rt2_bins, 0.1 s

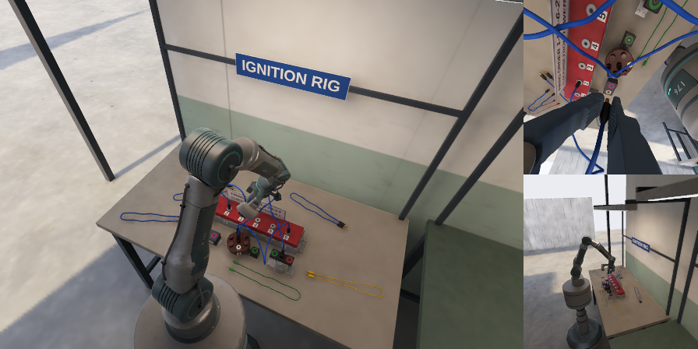R 417 -130 277, 5 44 -90, -96 27 8, 12. Base. Camera -274 -226 1179, 70 4 -71, 7 -100 2

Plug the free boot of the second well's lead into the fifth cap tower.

0 127 129 128 128 128 128 254 128 128 128
